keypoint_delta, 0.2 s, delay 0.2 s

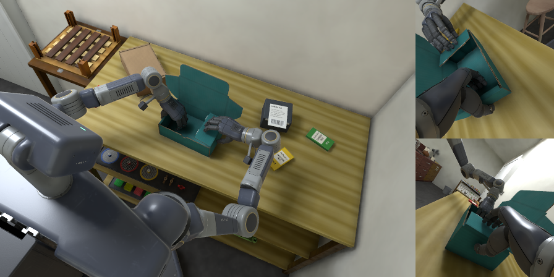R 84 974 626, -53 80 27, -72 -60 36, 56, tips 15 11 124, 21 82 125, 4 82 126, -13 83 122, -27 85 109. L -86 1031 710, -13 99 6, -89 -14 44, 50, tips 15 -14 125, 21 -79 125, 4 -79 125, -12 -80 121, -28 -82 109. Base. Camera 1053, 6 85 53, 100 -7 0

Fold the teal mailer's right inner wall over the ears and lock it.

R488502507519506489519524490t499503500i500495500m500500499r500493500l500494500 L501505499494498503501501499t500498500i500496500m500500500r500500500l500500500 B500500500
